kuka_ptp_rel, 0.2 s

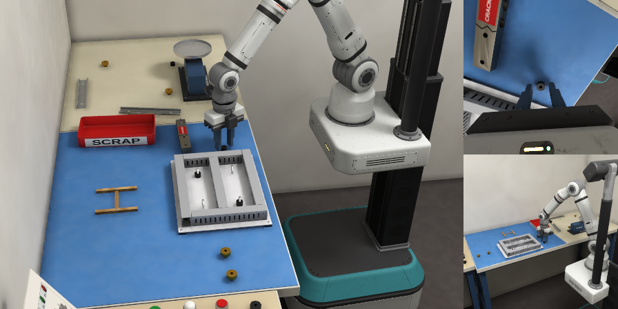R joints -17 24 114 0 41 83, 511 142 873, 0 0 -100, -91 -42 0, 34. Torso joints 431. Base. Camera 821 1727 1959, -17 -80 -57, -98 20 0

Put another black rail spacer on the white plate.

PTP_REL {A1 -0.06, A2 0.46, A3 0.25, A4 -0.01, A5 -0.73, A6 0.07}
GRIP(22.6)
